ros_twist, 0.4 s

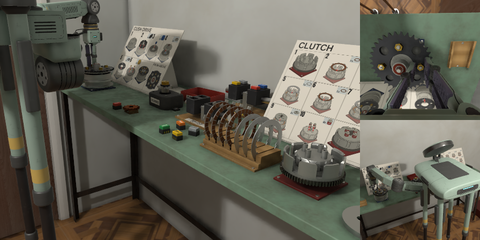R 531 486 108, 0 0 -100, 2 100 0, 20. Base. Camera -90 -1032 356, 57 76 -31, 81 -59 1

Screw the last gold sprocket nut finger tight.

twist: {linear: {x: 0.000, y: 0.000, z: 0.000}, angular: {x: 0.00, y: 0.00, z: 0.24}}
gripper: {position: 0.000}
cmd_vel: {linear: {x: 0.000, y: 0.000}, angular: {z: 0.000}}
